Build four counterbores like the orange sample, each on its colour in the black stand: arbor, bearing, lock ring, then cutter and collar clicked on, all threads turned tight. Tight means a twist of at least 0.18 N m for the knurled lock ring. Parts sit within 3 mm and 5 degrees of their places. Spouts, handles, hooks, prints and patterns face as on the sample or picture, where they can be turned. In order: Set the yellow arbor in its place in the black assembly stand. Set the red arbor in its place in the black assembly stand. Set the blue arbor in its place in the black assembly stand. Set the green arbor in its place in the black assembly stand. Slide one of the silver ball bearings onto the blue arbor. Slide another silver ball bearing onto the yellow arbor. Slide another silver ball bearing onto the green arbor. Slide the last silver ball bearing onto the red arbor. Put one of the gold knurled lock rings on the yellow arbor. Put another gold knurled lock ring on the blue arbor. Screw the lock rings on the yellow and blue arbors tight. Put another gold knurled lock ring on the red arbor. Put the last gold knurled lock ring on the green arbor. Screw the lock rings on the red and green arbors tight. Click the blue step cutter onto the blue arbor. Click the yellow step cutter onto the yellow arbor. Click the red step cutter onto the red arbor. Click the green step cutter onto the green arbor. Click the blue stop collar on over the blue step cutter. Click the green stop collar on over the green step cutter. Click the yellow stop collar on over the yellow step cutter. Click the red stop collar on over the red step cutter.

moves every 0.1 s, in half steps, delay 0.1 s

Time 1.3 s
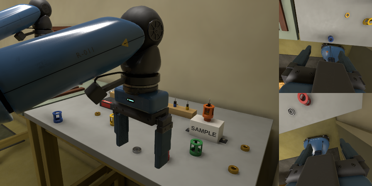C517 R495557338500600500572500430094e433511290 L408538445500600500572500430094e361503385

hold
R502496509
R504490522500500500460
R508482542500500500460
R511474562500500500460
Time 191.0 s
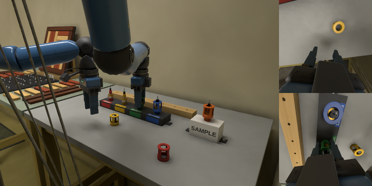C517 R498575453500600500466500406035e480512376 L451570427500600500551500414054e372515413

R500484500
R500482500
R498484499
hold
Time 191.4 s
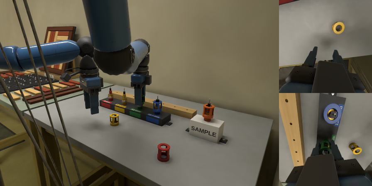C517 R498572453500600500466500406035e480512375 L451570427500600500551500414054e373515413

R500498500
L500500500
hold
hold
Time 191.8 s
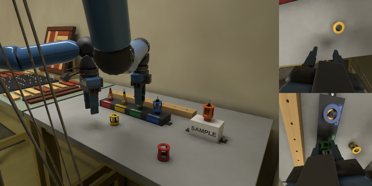C517 R498572453500600500466500406035e480512375 L451570427500600500551500414054e373515413

R500506500
R500514500500500500513
R500510500
hold
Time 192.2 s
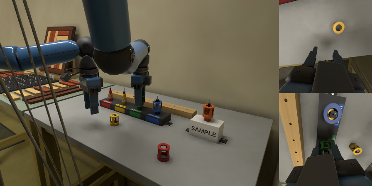C517 R498574453500600500466500406035e480512376 L451570427500600500551500414054e372515413

hold
hold
hold
hold
hold
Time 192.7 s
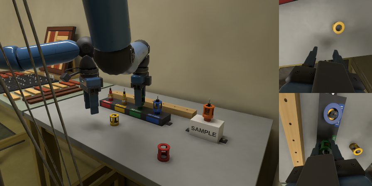C517 R498574453500600500466500406043e480512376 L451570427500600500551500414054e372515413

R500498500
R500484500
R500466500
R500456500
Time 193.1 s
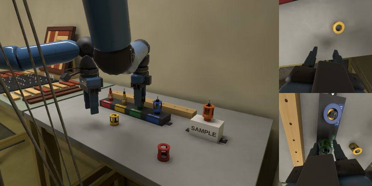C517 R498572453500600500466500406048e480512376 L451570427500600500551500414054e372515413

R499456498
R500472500
R500494500
hold
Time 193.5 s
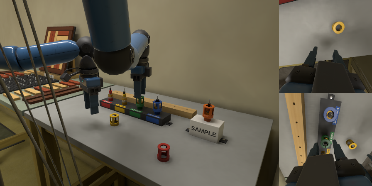C517 R498564453500600500466500406048e480512376 L451570427500600500551500414054e372515413

hold
R500500500500500500473
hold
hold
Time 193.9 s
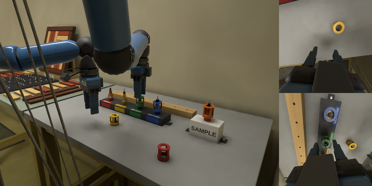C517 R498564453500600500466500406048e480512376 L451570427500600500551500414054e372515413

hold
hold
hold
hold
R500504500
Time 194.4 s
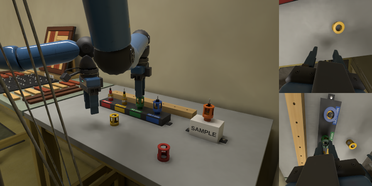C517 R498564453500600500466500406021e480512376 L451570427500600500551500414054e372515413

R500508500
R500512500
R500514500
R500520500
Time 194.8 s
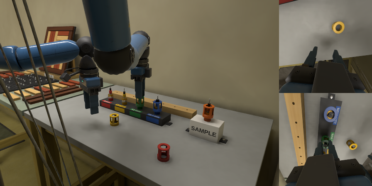C517 R498565453500600500466500406021e480512376 L451570426500600500551500414054e372515413

R500526500
R501530498
R501532498
hold
R500530500
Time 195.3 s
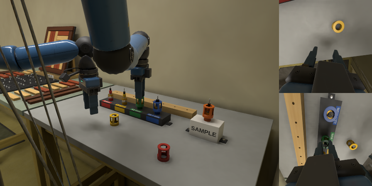C517 R498566453500600500465500406021e480512376 L451570426500600500551500414054e372515413

R500522500
R501512498
R501502498
R500494500500500500527
R500492500
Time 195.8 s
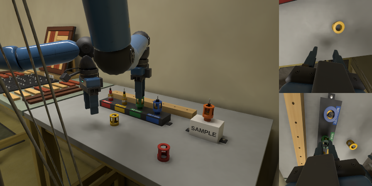C517 R498566453500600500466500406021e480512376 L451570427500600500551500414054e372515413

hold
R499496498
hold
hold
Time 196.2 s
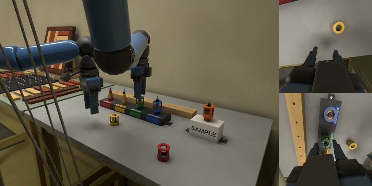C517 R498565453500600500465500406048e480512376 L451570427500600500551500414054e372515413

R500504500
R500514500
R500524500
R500520500
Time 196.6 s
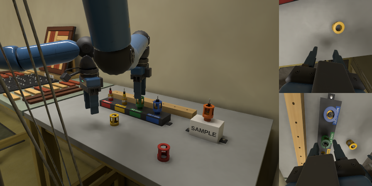C517 R498565453500600500465500406048e480512376 L451570427500600500551500414054e372515413

R500512500
hold
R500502500
R500500500500500500460
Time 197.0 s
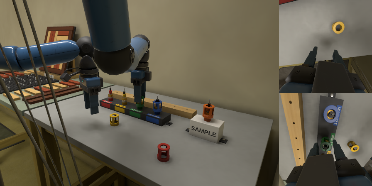C517 R498569453500600500465500406048e480512376 L451570427500600500551500414054e372515413

R501500498500500500460
R501500498500500500460
R500500500
hold
R500500500500500500463
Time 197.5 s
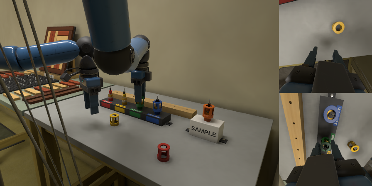C517 R498569453500600500465500406034e480512375 L451570427500600500551500414054e372515413

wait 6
R500496500
R500494500
R500490500
R500488500
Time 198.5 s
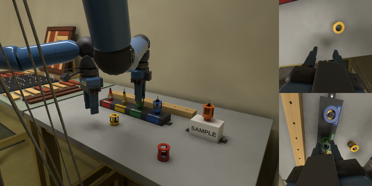C517 R498568453500600500465500406033e480512375 L451570427500600500551500414054e372515413

hold
R500494500
hold
hold
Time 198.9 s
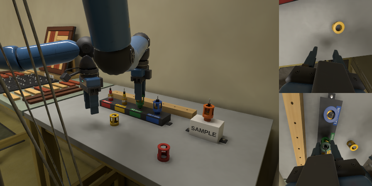C517 R498567453500600500465500406033e480512375 L451570427500600500551500414054e372515413

R500508500
R498516499
R498514499
R500508500500500500520
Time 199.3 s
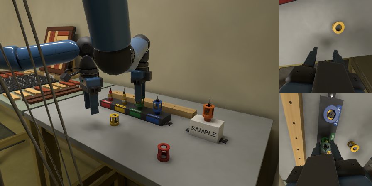C517 R498569453500600500465500406033e480512375 L451570427500600500551500414054e372515413

hold
hold
hold
hold
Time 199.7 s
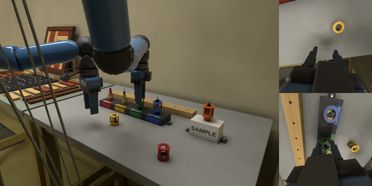C517 R498569453500600500465500406040e480512376 L451570426500600500551500414054e372515413

R500502500
R498496499
R499482498
R501466498
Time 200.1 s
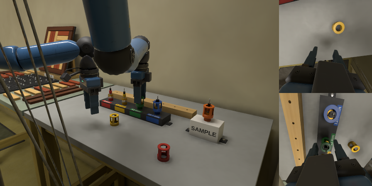C517 R498569453500600500465500406053e480512376 L451570427500600500551500414054e372515413

R502450494501498498500
R503438488501494498500
R508446467501488496500
R513462443502482494500
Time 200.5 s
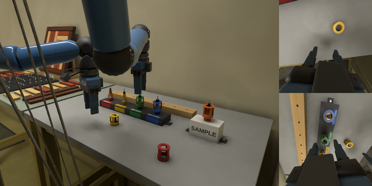C517 R498558451501600501469501405053e479513375 L451570427500600500551500414054e372515413

R515484421502478492500
R517502407503476490500
R520512404503476488500
R520516404503474488500 L502500501500498500500
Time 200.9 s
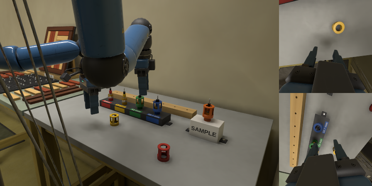C517 R502555433507600504486505401053e476516359 L451570427500600500551500414054e372515413

R520518404501472488500 L514502502500494500500
R520518406501472488500 L529506507500490500500
R520518406500472487500 L547510510500482500500
R522518404500472485500 L561512512500474500500
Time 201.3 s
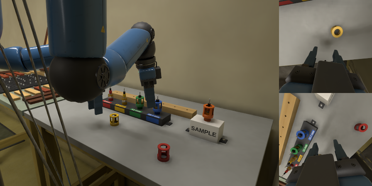C517 R506559412515599509508508401053e469516337 L456571428500600500556500417054e376516413

R522518404500472485500 L564512511500472500500
R520518406500472487500 L557510511500472500500
R517520407498474487500 L543508509500474500500
R516524411498476487500 L529506507500480500500
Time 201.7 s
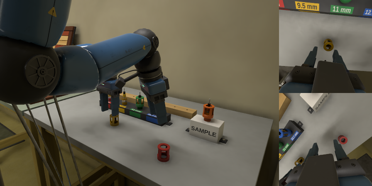C517 R511563390522597513530506405053e454510319 L469574430500600500573500431054e389517416

R515534427498478487500 L514502502500488500500
R511542449497482489500
R506538473498486491500
R503530490500490494500
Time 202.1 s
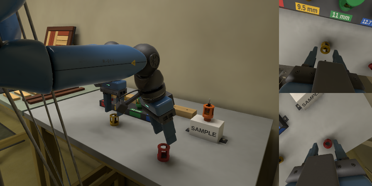C517 R514570377528595515543502410053e436503318 L472574430500600500578500437054e394517416

R502518499499494496500
hold
L500500500
hold
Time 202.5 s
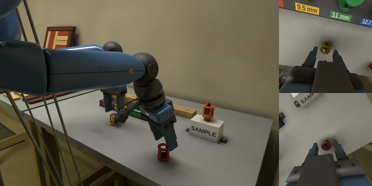C517 R514574376530594517548500412053e435503318 L472574431500600500578500437054e393517416

L499502502
L499518502
L500532500
L500534500
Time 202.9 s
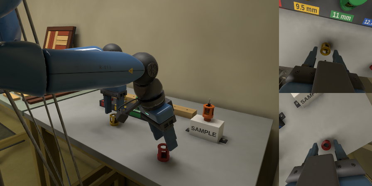C517 R514574376530594516548500412053e435503318 L472577431500600500578500437054e393517416

L500530500
L500524500
L500518500
L500512500
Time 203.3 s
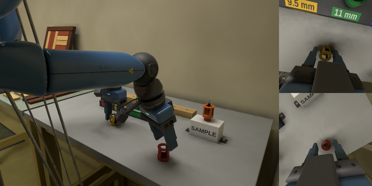C517 R514574376530594516548500412053e435503318 L472584431500600500578500437054e394517416

L500506500
L500502500
hold
L500500500501500498460
L500500500501500498460
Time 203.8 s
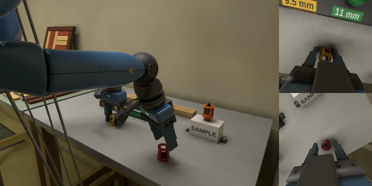C517 R514574376530594516548500412053e435503318 L472585431500600500578500437054e394517416

L498500499500500500460
hold
L500500500500500500460
L500500500500500500463
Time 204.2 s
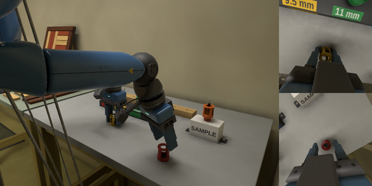C517 R514574376530594516548500412053e435503318 L472585431500600500578500437037e394517416

L500496500
L500484500
L500466500500498500500
L501444504500496500500
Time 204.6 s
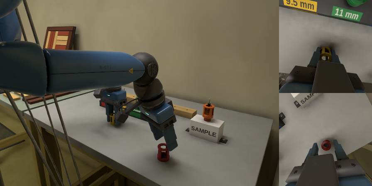C517 R514574376530594516548500412053e435503318 L472584431500600500578500437035e393517416

L502428509500494500500
L506418523499492502500
L510416538499490502500
L513428554500488500500
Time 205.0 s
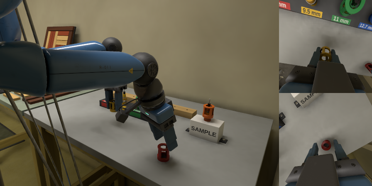C517 R514574376530594517548500412053e435503318 L472568433500600500580500441035e394517417

R500500500 L517446570502488501500
L521466585502488501500
L521484592500488500500
L520492587500490500500
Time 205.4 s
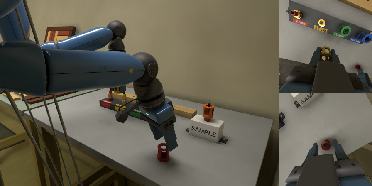C517 R514574376530594517548500412053e435503318 L476556448500600500586500448035e403516421

L519498577502492501500
L513510556502492501500
L508522536500494500500
L504540516
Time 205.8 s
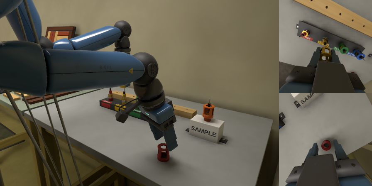C517 R514574376530594516548500412053e435503318 L480556465500600500589500455035e411513428

L501552504
L498546499
L499532498
L501516498
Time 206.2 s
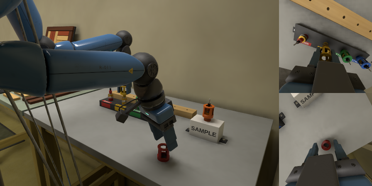C517 R514574376530594516548500412053e435503318 L480566467500600499590500456035e411513428

hold
hold
hold
hold
L500504500
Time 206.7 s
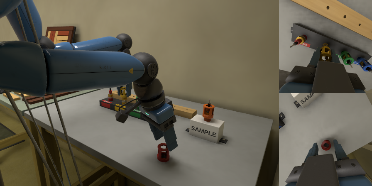C517 R514574376530594516548500412053e435503318 L480568467500600500590500455035e411513428

L500508500
L500510500
L500510500502504501500
L500510500502528501500
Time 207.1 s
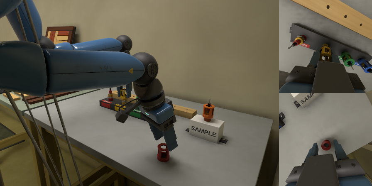C517 R514574376530594516548500412053e435503318 L480570467500600500589500455035e411513428

L500510500500552500500
L498508499500562500500
L500504500500564500500
L500502500500564500500
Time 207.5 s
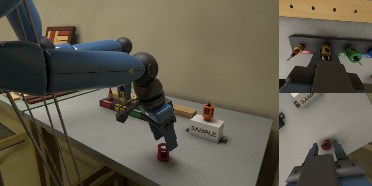C517 R514574376530594516548500412053e435503318 L480572467500600500565500424035e411513428

L500500500500564500500
L500502500500566500500
L500502500500566500500
L500502500500564500500
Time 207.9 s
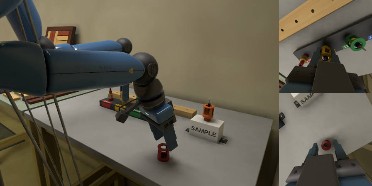C517 R514574376530594516548500412053e435503318 L480573467500600500521500402035e411513428

L500502500500564500500
L498502499500564500500
L500502500500560500500
L500500500500538500500
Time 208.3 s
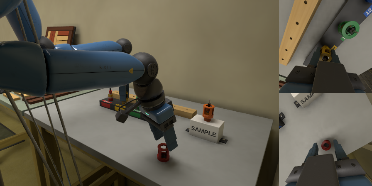C517 R514574376530594516548500412053e435503318 L480573467500600500472500404035e410513428

hold
hold
L500502500
L500506500
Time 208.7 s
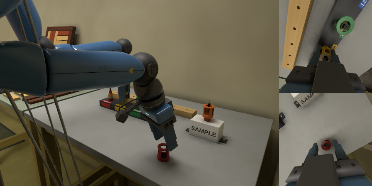C517 R514574376530594516548500412053e435503318 L480573467500600500462500408035e410513428

L500512500
L500516500
R500500500 L500522500
L500528500
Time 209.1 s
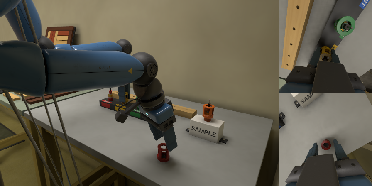C517 R514574375530594517548500412053e435503318 L480574467500600501462501408035e411513428

hold
hold
L498512499
L498502499
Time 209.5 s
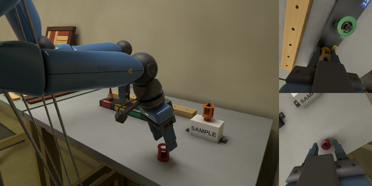C517 R514574375530594517548500412053e435503318 L480575467500600501462501408035e411513428

L498492499
L498486499
L500482500
L500484500
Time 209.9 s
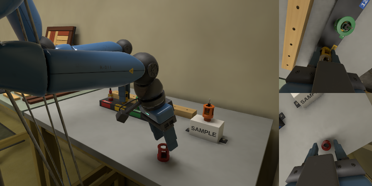C517 R515574376530594516548500412053e435503318 L480574467500600500462500408035e410514428

L500488500
hold
hold
hold
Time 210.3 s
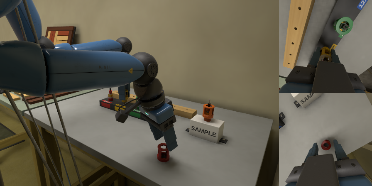C517 R514574376530594516548500412053e435503318 L480572467500600500462500408035e411513428

R500516500 L498512499
R498532499 L498522499
R498536499 L498518499
R500532500 L500510500500500500521
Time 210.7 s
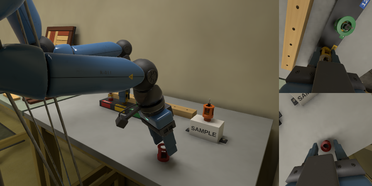C517 R514579376530594516548500412053e435503318 L480575467500600500462500408035e410513428

R500524500
R500516500
R502512501
R500508500499500502460
